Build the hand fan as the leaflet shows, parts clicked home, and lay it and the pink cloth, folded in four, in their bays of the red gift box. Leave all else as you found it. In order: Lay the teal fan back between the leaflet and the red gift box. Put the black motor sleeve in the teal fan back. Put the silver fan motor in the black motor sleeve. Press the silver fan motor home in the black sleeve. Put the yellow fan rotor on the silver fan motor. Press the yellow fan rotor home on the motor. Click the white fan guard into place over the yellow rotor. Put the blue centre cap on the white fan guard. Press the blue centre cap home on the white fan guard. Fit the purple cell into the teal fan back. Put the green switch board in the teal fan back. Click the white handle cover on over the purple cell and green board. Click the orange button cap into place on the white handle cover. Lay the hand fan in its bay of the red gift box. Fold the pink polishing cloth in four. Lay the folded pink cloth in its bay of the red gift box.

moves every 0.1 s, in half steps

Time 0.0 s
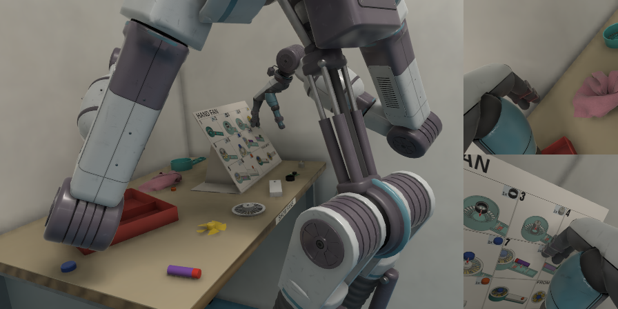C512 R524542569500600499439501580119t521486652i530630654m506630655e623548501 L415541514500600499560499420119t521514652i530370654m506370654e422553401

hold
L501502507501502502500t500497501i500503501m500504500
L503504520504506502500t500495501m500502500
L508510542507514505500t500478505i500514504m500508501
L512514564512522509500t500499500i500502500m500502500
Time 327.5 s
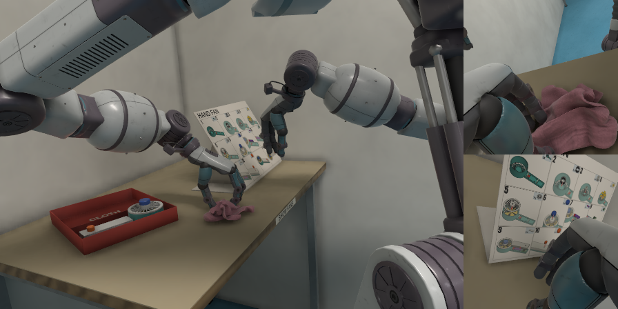C512 R523552505500600500462500593032t521532654i530584655m506584654e640542469 L481584484503600500400503497030t522466652i530416653m506414654e399496396

Lt501486497i500508499m500505499
L500500500t501492498i500506499m500505499
L500502500t500495499i500504499m500504499
L500506500t500496500i500504500m500504500
L500506500t500499500i500502500
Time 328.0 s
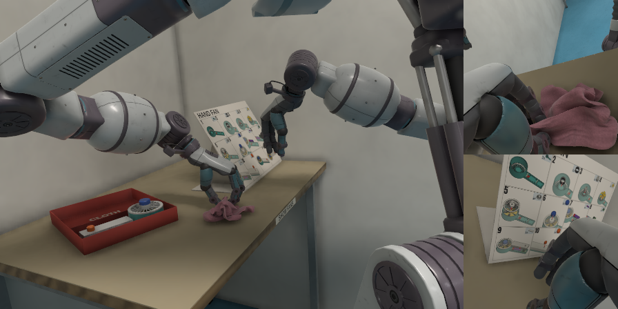C512 R523552506500600500462500593032t521532654i530584655m506584654e640542469 L481585484504600500400504497006t523450649i530425652m506422652e400496396

L500506500t500502502i500500501
L498508501t499505502i500499501m500501501
Lt499506502i500497501m500500501
L497506500t499507502i500497501
Lt499503501i500499501m500502500
Lt500497500i500503500m500503500
Lt500493499i500506499m500504499
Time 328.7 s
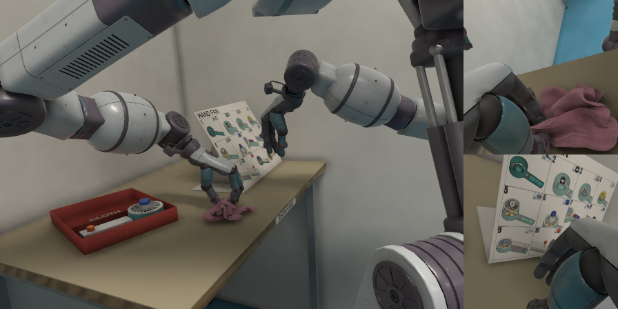C512 R523552505500600500462500593032t521532654i530584655m506584654e640542469 L481585484504600500400504497004t523451650i530427653m506425653e400497396

L498506501t501491498i500507498m500504499
Lt501492498i500507498m500504499
Lt501492497m500504499
Li499507498m500504499
Li499508498
Lt501492497
Lt501491497m501504499
L497506500
Li500508498
Lt501490497
L500500500500500500500t501491497
L498498501t501492498i500507498
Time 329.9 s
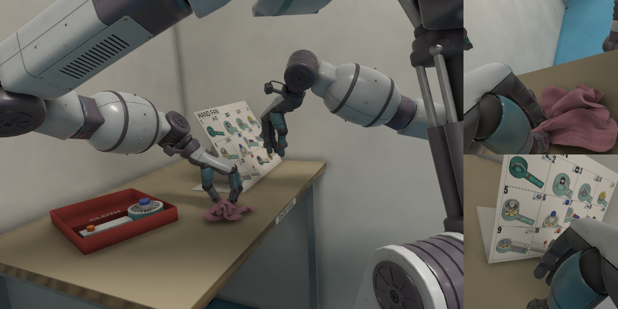C512 R523552505500600500462500593032t521532654i530584655m506584654e640542469 L481585484504600500400504497000t522449651i530429654m506429653e400497396

L497496500t501493498
Li500506498
hold
L500498500t500494498i499505498
L500494500
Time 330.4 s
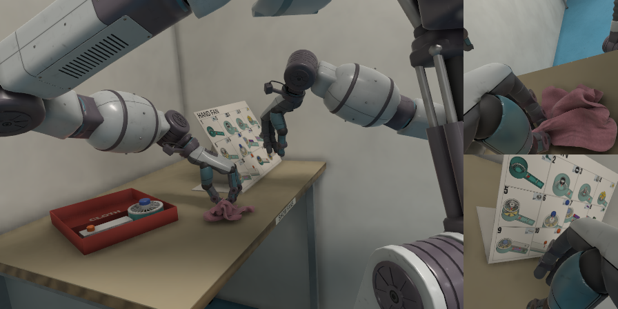C512 R523552506500600500462500593032t521532654i530584655m506584654e640542469 L481584484504600500400504497000t522449651i530430654m506429653e399496396

L500492500
L500492500
L495486504500496503500m500502500
L492478509500492503500
L482472516500486503500t501495498
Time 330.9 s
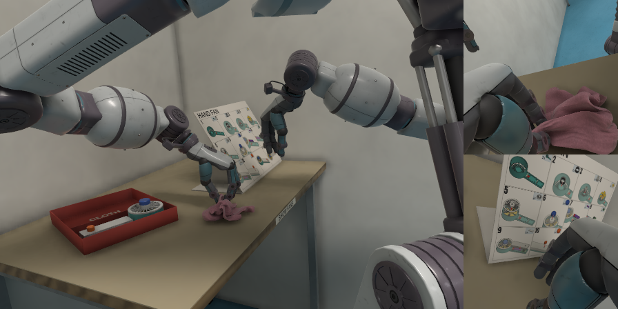C512 R523552506500600500462500593032t521532654i530584655m506584654e640542469 L480580485503600500400503494000t522449651i529430653m506430654e399494395

L476472521500482503500
L465476527500476503500
L459484529500472503500
L457496529500468503500
L459502529500466500500
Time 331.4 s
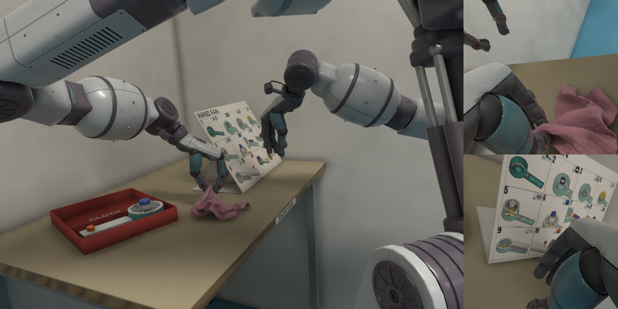C512 R523552506500600500462500593032t521532654i530584655m506584654e640542469 L471576492500600500404500473000t522450651i529430653m506430654e397490393

L467504523500472500500i500504499
L475502517500482500500
L489502509501492502500
hold
hold
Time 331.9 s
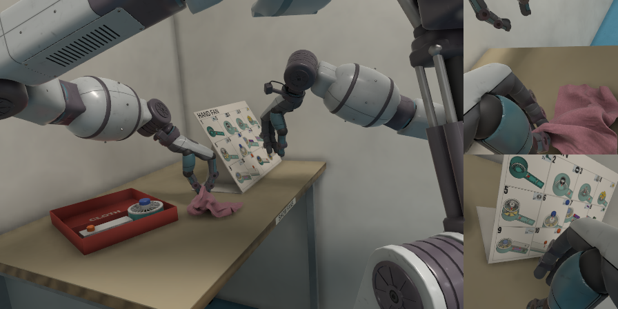C512 R523552506500600500462500593032t521532654i530584655m506584654e640542469 L466576495500600500409500459000t522450651i530430654m506430654e396489391

hold
R493502495 L500518500t501492498i500506498m500503499
R487506490500498500500t500496500i500504500m500504500 L500532500t501490497i500507497m500503498
R475514481500496500500t500493500i500507500m500507500 L500528500t501497499i500501499m500498499
R466516476500494500500t500493500i500507500m500507500 Lt500502500i500499500m500498500
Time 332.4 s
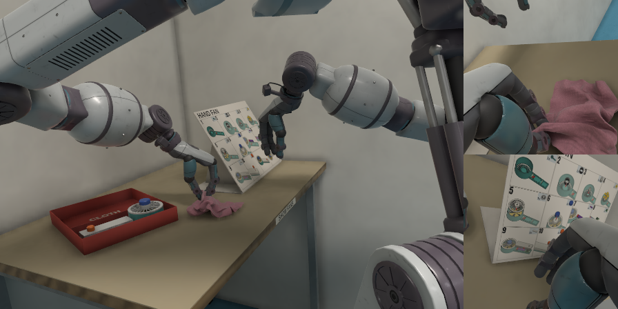C512 R521553504500600500461500592039t521529654i530588655m506588654e638543468 L466581495500600500409500459000t522449651i530430653m506430653e397491391

R457520471500492500500 L498492501t500511502i500494501m499493501
R453524469500490500500 L499484498t499516502i500489501m499490501
R448528470500490500500 L497472500t500516502i500487501m500489501
R447530471500490500500e466510496 L494462499t500513500i500488500m500489500e491476495
R445532472500490500500e465508497 L491454502t500511500i500490500m500490500e489472493
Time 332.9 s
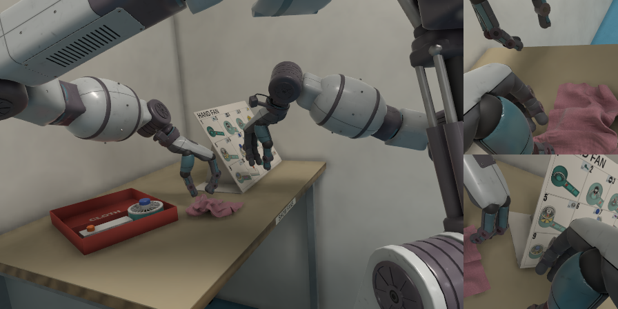C512 R508560496500600500454500589047t521524654i530592655m506592654e629547466 L466576495500600500409500459031t521468653i530416654m506416654e396489391

R445530475501490502500e465508497 L486454501499498498500t500509500i500492500m500492500e491474492
R443530476501490502500e462510494 L480460500
R443530476500490500500e461510492 L473466501500498500500
R447528478500492500500e464508493 L468472502502498499500m500499500
R455526482498492501500 L463478501500496500500
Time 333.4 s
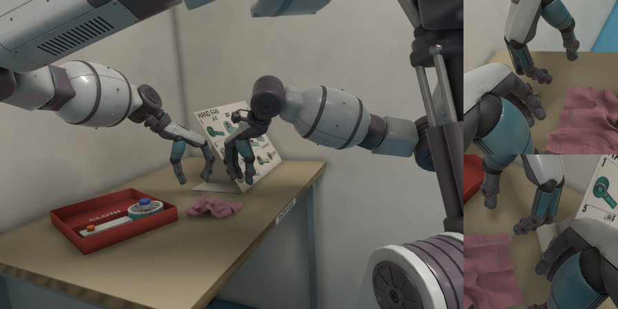C512 R496566490501600500447500585047t521524654i530592655m506592654e619548465 L461566496500600500409500458048t521476653i530408654m506408654e394483388

R466520486 L460480501500496500500
R478514492500496500500 L462480504500496500500
R489504496501498502500 L464480503
R496500498 L468484502500498500500
R500500500 L477488500500498500500
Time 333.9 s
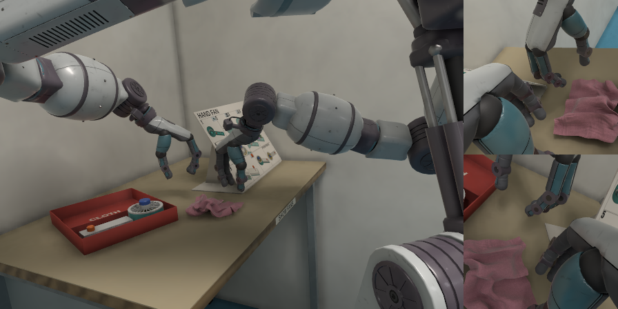C512 R489570488500600500444500583047t521524654i530592655m506592654e615549464 L451561496500600500410500456048t521477653i530408654m506408654e392479385

L486492501
L493496501
hold
hold
R500510500501500502500
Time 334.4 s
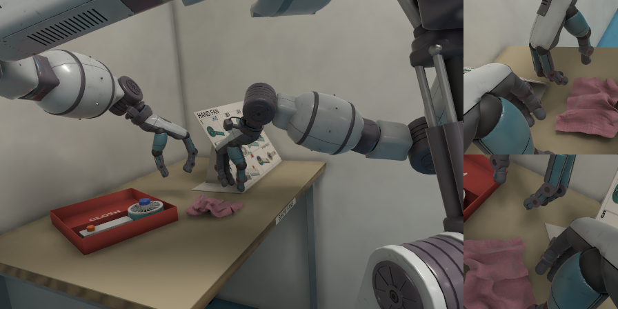C512 R489570488500600500444500583047t521524654i530592655m506592654e615549464 L449560496500600500411500455048t521477653i530408654m506408654e392478384

R500520500504498502500
R498538501505498503500
R500546503507498505500
R500548500e521506488
R501540502
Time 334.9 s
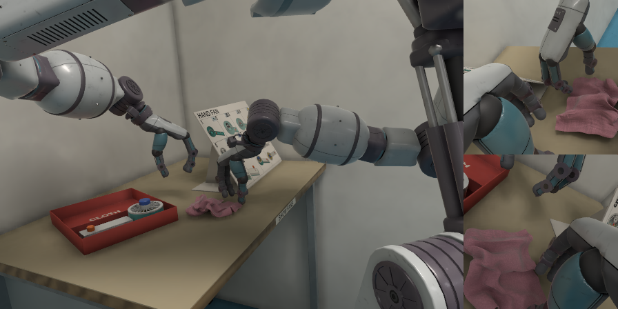C512 R489580488497600504443495582047t521524654i530592655m506592654e619551461 L449560496500600500411500455048t521477653i530408654m506408654e392478384

R498528501
R500518500500498500500
hold
R500504500
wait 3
R500506500t501499499
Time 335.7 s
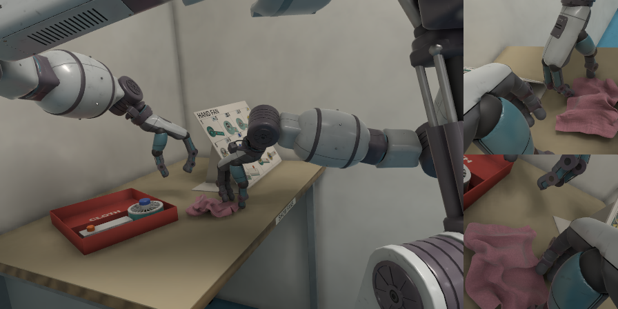C512 R489582489497600504442495582048t521524654i530592655m506592654e620551461 L449560496500600500411500455048t521477653i530408654m506408654e392478384

hold
hold
Rt501504501i500496500m500497500
Ri500495500m500496500
Rm500496500
Rt501503500m500499500
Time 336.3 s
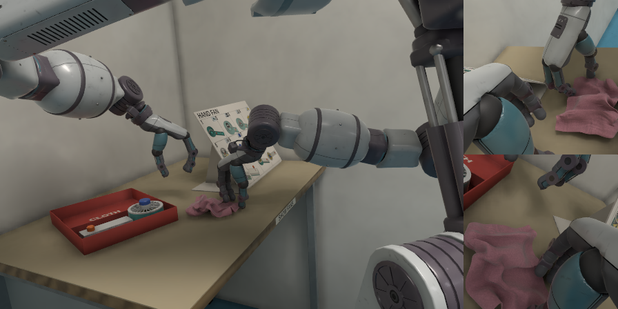C512 R489582488497600503442496581043t521525654i530588655m506588654e620551461 L449560496500600500411500455048t521477653i530408654m506408654e392478384

Rt501509498i500494499m500497499
Rt501516497i500491498m500496499
Ri500492498m500496499
Rt501516497i500491498m500495499
R500504500i500493498m500494499
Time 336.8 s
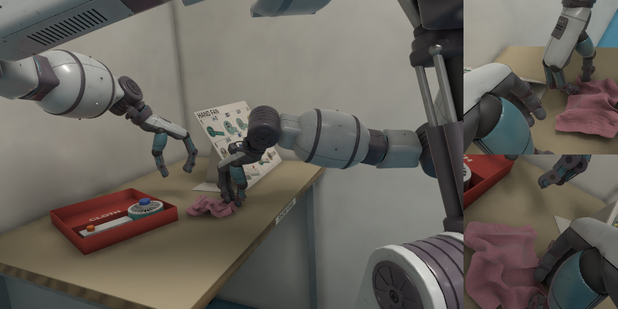C512 R489583489497600504442495581019t522541651i530577653m506583653e620551461 L449560496500600500411500455048t521477653i530408654m506408654e392478384

R500504500t501508498i500494499m500494499
R500504500i500496500m500496500
R500506500t500499501i500500501
R500506500t499495502i500502501
R500508500t499494503i500503502m500500501
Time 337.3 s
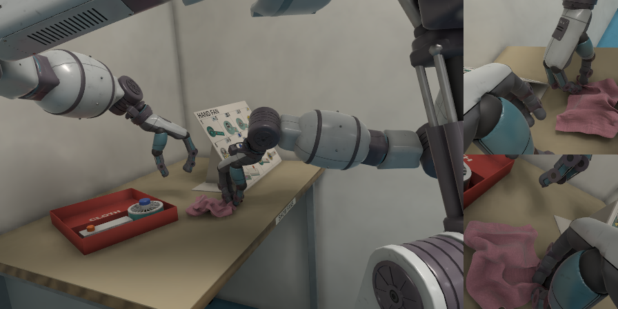C512 R488584489497600504442495581006t523548649i530571652m506577653e620552460 L449560496500600500411500455048t521477653i530408654m506408654e392478384

Rt499492503
Rt499492503
R502508499t499496502i500500501m500498500
hold
Rt500501500i500497499m500496499
R502508499t501507498i500493498m500494499
Rt501509497i500492497
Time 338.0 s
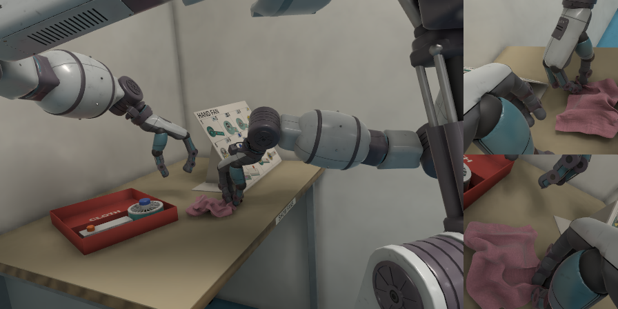C512 R488583488497600504442495581001t522549650i530569652m506573653e620552460 L449560496500600500411500455048t521477653i530408654m506408654e392478384

R501506502i500494498
Rt501508498i500493498m500498499
hold
Rt501509498m500498500
Ri499492497m500497499
Rt500510497
Ri500491497
hold
R500500500500500500500t501509497m501498500
R500498500t500508498i499492498
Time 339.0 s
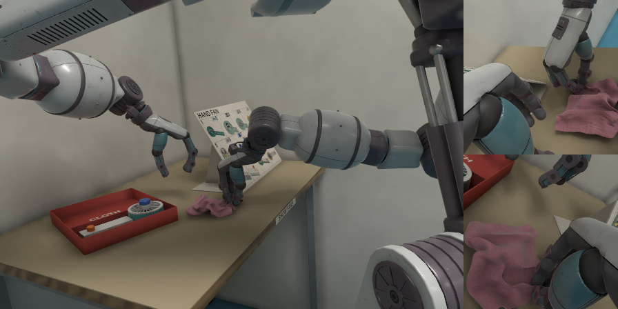C512 R489583488497600504442495581000t523551651i530568653m506569652e620552460 L449560496500600500411500455048t521477653i530408654m506408654e392478384

R500496503t500507498i499493498
R500494503t500507498m500498500
hold
R500496497
R500496500t500507498
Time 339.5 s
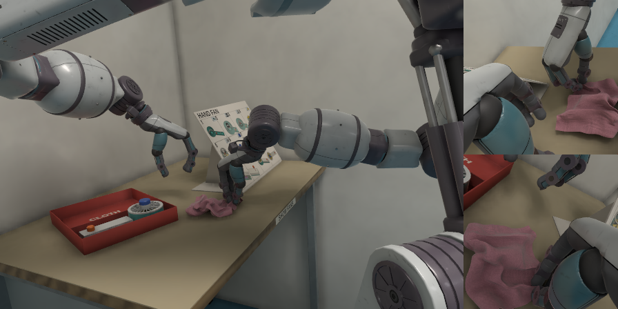C512 R489582489497600504442495581000t522550651i529568654m506568653e620551460 L449560496500600500411500455048t521477653i530408654m506408654e392478384

R500494500
R500494500500502500500t500506498i500493498
R506488498499502498500
R512484496498504497500
R521480494496508498500
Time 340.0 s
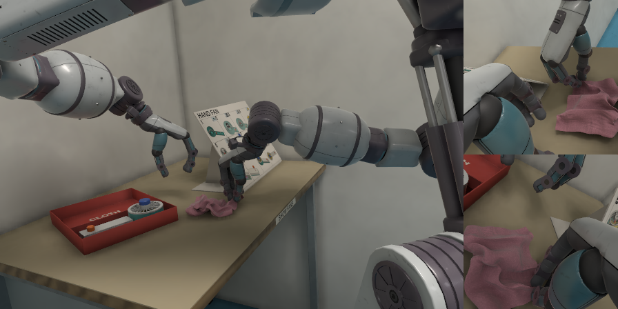C512 R490580488498600503443496582000t522550652i530568654m506568653e620551461 L449560496500600500411500455048t521477653i530408654m506408654e392478384

R529482488495512497500
R536488482495514497500
R541492478498516497500e516508485
R544500475499518498500e522510480
R544504475499518498500
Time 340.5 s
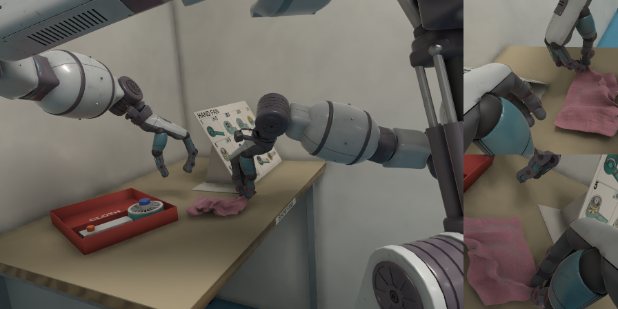C512 R498577484499600500453499588000t522550652i530568654m506568653e624553457 L449560496500600500411500455048t521477653i530408654m506408654e392478384

R541506475499518498500
R538504478499516498500
R529504482500512497500
R521504488502508499500
hold
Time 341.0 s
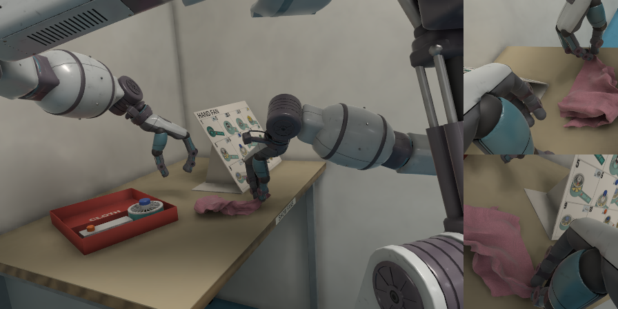C512 R507578479500600500465500594000t522550652i530568654m506568653e629556450 L449560496500600500411500455048t521477653i530408654m506408654e392478384

hold
R500500500499500498500
R500500500
hold
hold
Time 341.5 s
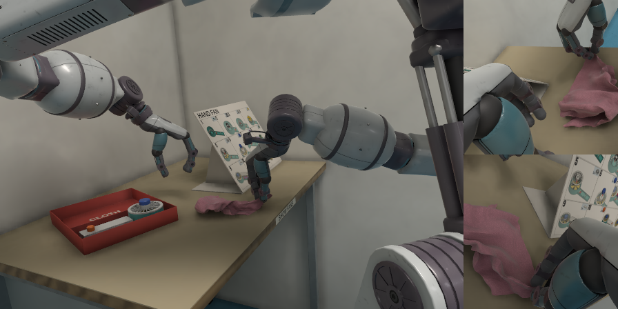C512 R508578479500600500466500594000t522550652i530568654m506568653e629556450 L449560496500600500411500455048t521477653i530408654m506408654e392478384

L510504500500506500500t500497500i500503500m500503500
L521510501500514500500t500495500i500502500m500501500
L540518502500526497500t500498500i500501500m500501500
L554524504500536497500t500498500i500501500m500501500
L564530503500542497500t500501500
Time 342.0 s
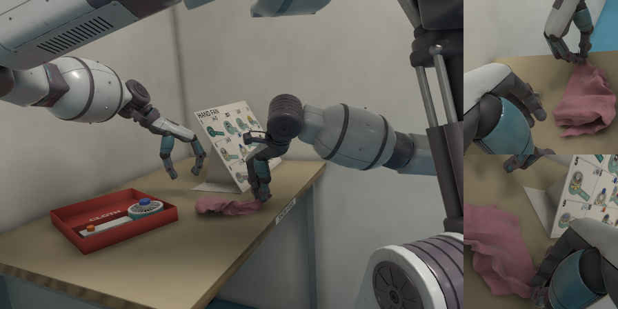C512 R508578479500600500466500594000t522550652i530568654m506568653e629556450 L456563496502600500405502470043t522473653i530410654m506410654e394484390

L566530504500544497500t499500500
L565530502502546496500t499500500
L562530502500544497500t500500499e528540559
L552536502500536497500t501500500e526534553
L540540502499526498500
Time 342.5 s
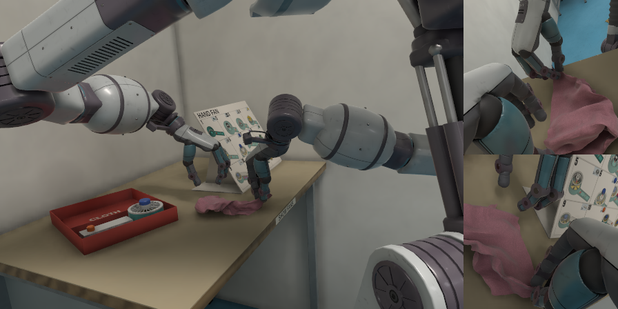C512 R508578479500600500466500594000t522550652i530568654m506568653e629556450 L472571497505600500400505507042t521473653i530411654m506410654e401494404

L521548501499514498500
L508548501
L500546500
L499540498
L500526500
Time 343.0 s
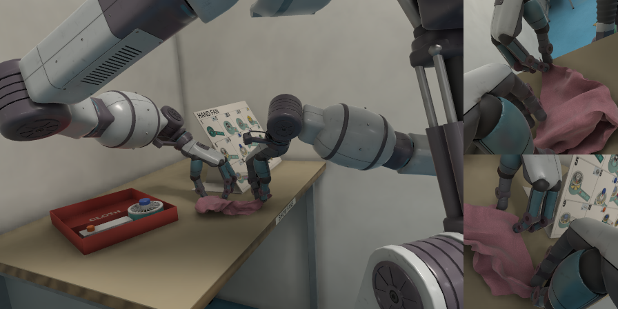C512 R508578479500600500466500594000t522550652i530568654m506568653e629556450 L475582497506600499401506513042t522473653i530411654m506410654e404501407

L500514500
L500506500
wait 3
L500504500t499500500
hold
L500506500
hold
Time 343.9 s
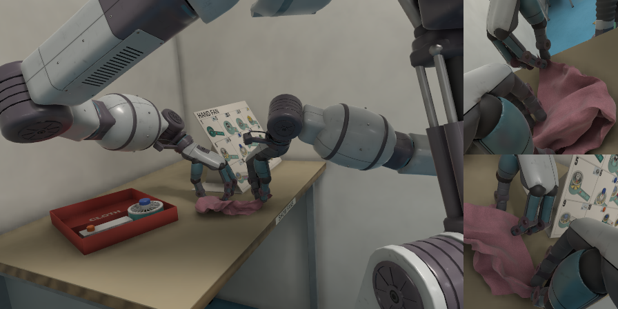C512 R508578478500600500466500594000t522550652i530568654m506568653e629556450 L475584497505600500401505513042t521473653i530411654m506410654e405501407

Lt500497500i500503500m500503500
Li500501500m500501500
Lt501490498i500505499m500503499
Lt501483496i500510498m500505498
Lt501481496i500511498m500506499
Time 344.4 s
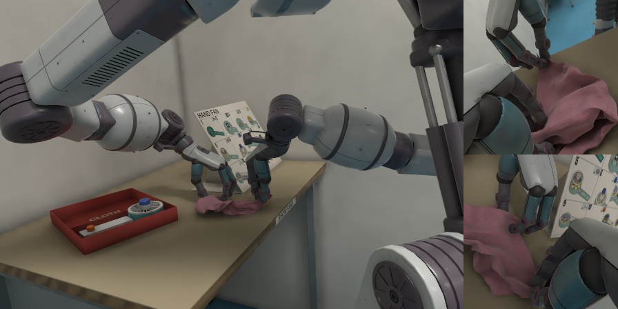C512 R508578478500600500466500594000t522550652i530568654m506568653e629556450 L474584497505600499401505513028t522465652i530417653m506414653e405502407

Lt501487497m500505499
Lt501492499i500505499m500504500
L502504499t500495499i500505499m500504499
L502506499t500496499m500504499
L500508500t500497500i500503500m500504500
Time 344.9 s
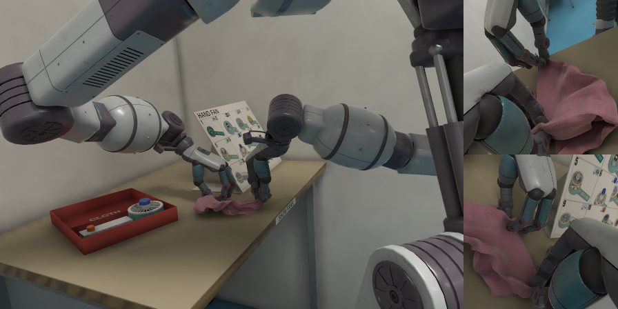C512 R508578479500600500466500594000t522550652i530568654m506568653e629556450 L475585497506600499401506513004t523449649i530427652m506422652e405502407

L500506500t500501501i500501501m500502501
L500508500t499504502i500499501
L500508500t499506502m500500501
Lt499507503i500497502
L498506501t499502502i500500501m500501500
Lt500496499i500504499m500504499
Lt500493498i500506498m500505499
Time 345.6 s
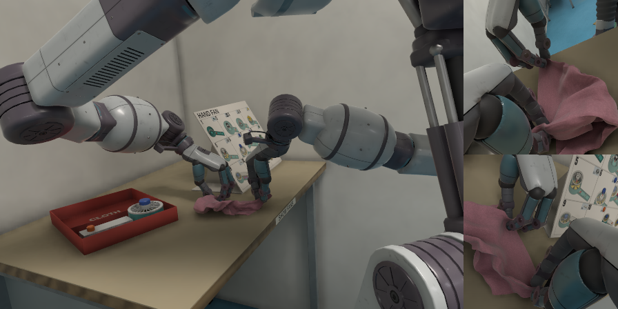C512 R508578478500600500466500594000t522550652i530568654m506568653e629556450 L475585497506600499401506513001t523448650i530429653m506426653e405502407

Lt500493498i500507498m500505499
L500506500
Lt500493498i499507498m500502499
L499506498i499508498m500502500
hold
Lt501492498m500502500
L498506501t501491497i500509497m500502499
Lm500502499
Lt501491497
hold
Lt501492497i500509497
L500500500t500494498i500508498m500501500
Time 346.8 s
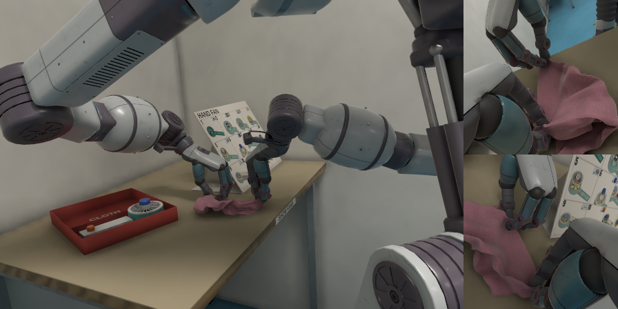C512 R508578478500600500466500594000t522550652i530568654m506568653e629556450 L475585497506600499401506513000t523447650i530429653m506431652e405502407

L500496500t500495498i500507498
Ri500494498 L500494500i500506498
Rt500506498 Lt500496499
L500496500
L499496498
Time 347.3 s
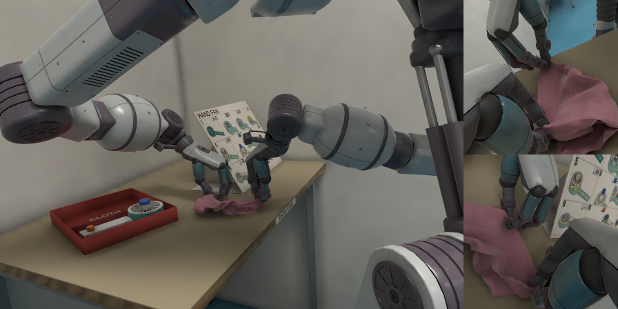C512 R508578479500600500466500594000t522550652i530567654m506568653e629556450 L475584497506600499401506513000t522448651i530430653m506431653e405502407

R499496498 L499490498i499505499
R500488497500498500500 L500484497498498501500t500497499
R501476494500496500500 L501470494500496503500
R503466495500494500500e500492516 L499458493500494503500t501496499m500501500
R502456493500492500500e498490520 L498446491501492504500
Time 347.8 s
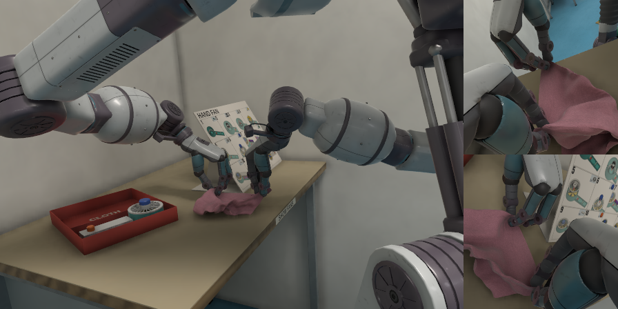C512 R508572478500600500463500593000t522550652i530568654m506568653e628555452 L475576496504600499401504510000t522449651i529430654m506431653e403499405

R502452493500492500500e496490521 L500442490500490503500
R500452490500492500500e492492519 L501438489500490503500
R501450492500492500500e492490519 L501438489500490503500i500505498
R505446491499492498500e492490519 L505434491500490503500
R509442493499490498500e494488522 L508432491501490502500
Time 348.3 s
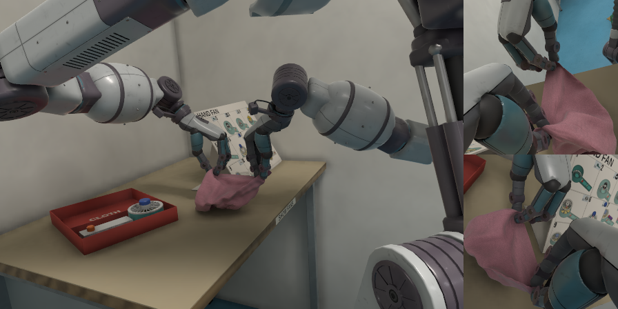C512 R509559475500600500456500590000t522550652i530567654m506568653e627553457 L475560494501600500400501501000t522448651i530430654m506431653e398491401

R515436493497490500500e495486527 L515428493500490500500
R522430496500488500500e499484531 L521426494498490501500
R528424496500488500500e500480533 L528422496498490501500
R530420497499486498500 L529422495500490500500
R533418497499486498500 L532422498499488498500
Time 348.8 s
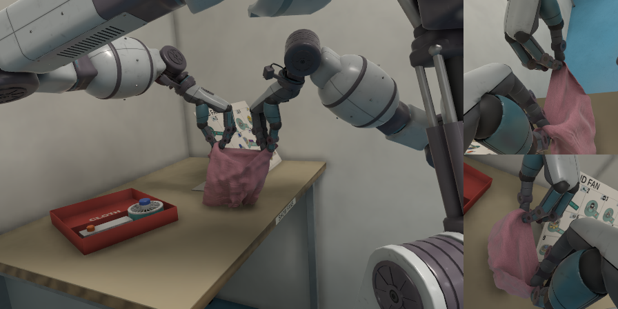C512 R515543475500600500448500585000t522550652i530568654m506568653e627548464 L480543493500600500400500493000t522448651i530430654m506431653e396484400

R533426497499486498500 L532430498499488498500
R533436500500488500500 L530440499499490498500
R530444502500490500500 L526448500500490500500
R523460500499494498500 L521466501
R514476499499496498500e502488516 L514476502502496499500e498488507
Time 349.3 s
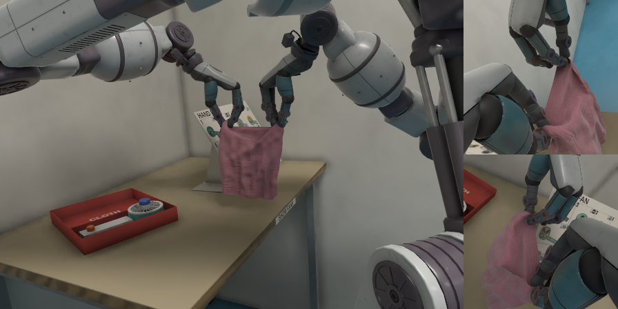C512 R523526474500600500439500580000t522550652i530568654m506568653e627544470 L488528493500600500401500484000t522448651i530430654m506431653e396481402

R507488499
L500496500
hold
hold
hold
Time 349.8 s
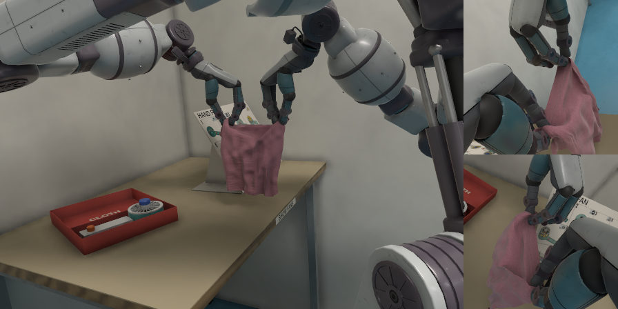C512 R523526474500600500439500579000t522550652i530568654m506568653e628543472 L488527493501600500401501483000t522448651i530430654m506431653e395480402

hold
hold
hold
hold
hold
